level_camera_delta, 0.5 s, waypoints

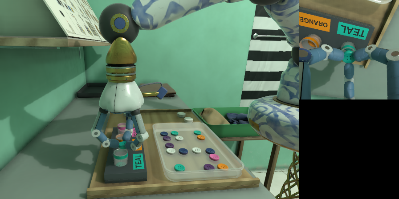R -54 217 367, 1 100 0, -18 0 -98, 19, tips 0 -18 132, 15 8 132, -15 9 132. Base. Camera 1092, 1 28 96, 100 -2 0

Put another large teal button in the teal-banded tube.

R493505500500500501486t500503498i495497497m505497497
